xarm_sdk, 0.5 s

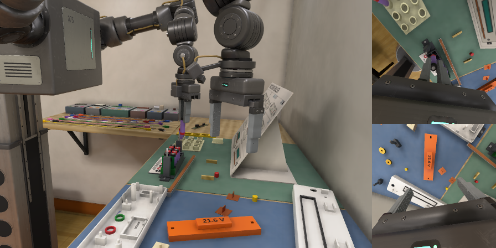R 570 -321 193, 0 -1 -100, -50 86 -1, 110. L 458 46 152, 0 1 -100, 60 -80 -1, 16. Camera 494 -833 337, -3 97 -23, 100 4 3
right.set_servo_cartesian([570.2, -321.2, 192.9, -179.7, 0.0, -149.7])
right.set_gripper_position(850)
left.set_servo_cartesian([458.2, 46.1, 151.8, -179.6, -0.2, 36.8])
left.set_gripper_position(120)

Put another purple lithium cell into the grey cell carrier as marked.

right.set_servo_cartesian([570.4, -320.8, 192.9, -179.7, 0.0, -149.7])
left.set_servo_cartesian([448.6, 13.8, 94.1, -179.9, -0.2, 36.8])
left.set_gripper_position(75)
